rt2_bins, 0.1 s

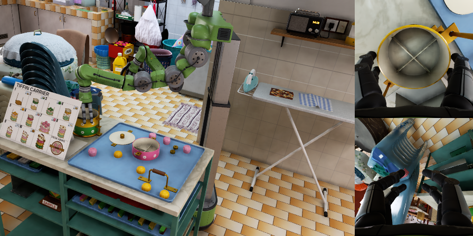R 517 -266 953, 52 -9 -85, -39 86 -33, 35, tips 18 -26 147, 18 25 146, -18 25 146, -18 -26 146. L 657 273 920, 0 0 -100, -38 93 0, 126, tips 18 84 141, 18 -84 140, -18 -84 140, -18 84 141. Base. Camera 255 1835 1761, -6 -89 -46, -99 1 11

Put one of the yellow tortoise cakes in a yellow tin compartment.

0 128 128 128 128 128 128 183 128 128 128 128 128 128 128 128 128 128 128 128 127 129 138 128 128 129 0 128 124 130 128 131 130 128 131 130 128 124 130 128 128 128
